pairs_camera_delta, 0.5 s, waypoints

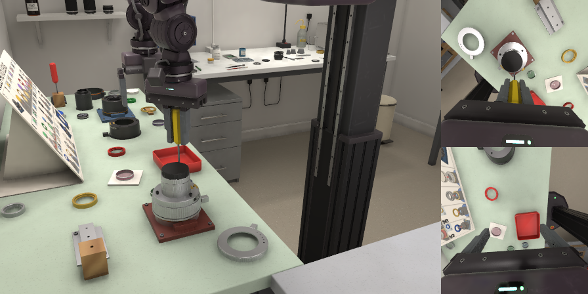R -188 -125 1020, -1 92 40, 91 -15 38, 110. L -86 -20 794, -1 91 40, -94 -15 32, 20. Base. Camera 471, 1 -92 -40

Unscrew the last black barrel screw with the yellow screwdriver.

R: position x=+0 y=+0 z=+0 rotation rx=+0.0 ry=+0.0 rz=-0.1 | L: position x=+0 y=+1 z=+0 rotation rx=+0.4 ry=-62.0 rz=-27.0 grip=-20 | base forward=+0 left=+0 turn_left=+0.0
